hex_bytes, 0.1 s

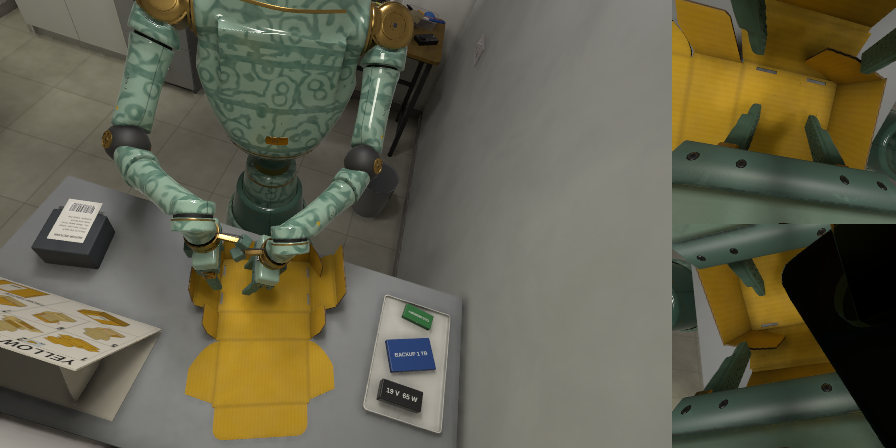R -122 818 405, 14 99 3, 12 1 -99, 90. L -50 855 397, -40 92 -3, -6 1 100, 57. Base. Camera 901, 16 82 56, 98 -19 0

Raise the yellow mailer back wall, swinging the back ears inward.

8008008008008008002EE82888A7608677CC8208D6800800800
